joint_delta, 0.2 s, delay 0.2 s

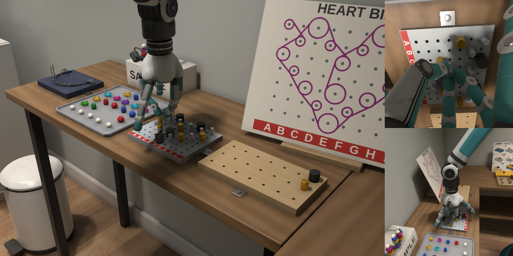R joints -11 52 89 0 39 67, 640 109 864, 0 0 -100, 55 -83 0, 6, tips 0 -10 147, 103 -33 138, 7 10 147, -6 9 147, -102 -33 138. Torso joints 756. Base. Camera 53 -538 1280, 64 60 -47, 68 -73 -1

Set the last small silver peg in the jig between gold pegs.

R486521485504492510494t500504498i504499497m498497498r503496498l500500500 B500500500
